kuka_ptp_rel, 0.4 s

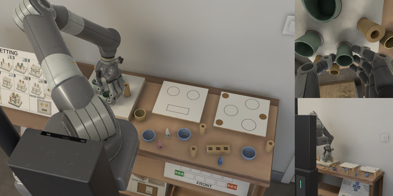R joints -47 68 -39 100 46 64 67, 502 175 115, -25 9 -96, -39 -92 2, 43, tips 0 -33 176, 30 29 178, 0 34 179, -30 29 177. Torso joints 932. Camera -404 -336 1302, 60 21 -77, 25 -97 -7

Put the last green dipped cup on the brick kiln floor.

PTP_REL {A1 0.19, A2 0.38, A3 0.19, A4 -0.30, A5 0.22, A6 -0.15, A7 -0.03}
GRIP(49.0)
SET_thumb({thumb_x 0.0, thumb_y -6.6, thumb_z 0.5})
SET_index({index_x 0.0, index_y 3.1, index_z 0.1})
SET_middle({middle_x 0.0, middle_y 9.1, middle_z 0.9})
SET_ring({ring_x 0.0, ring_y 3.0, ring_z 0.0})
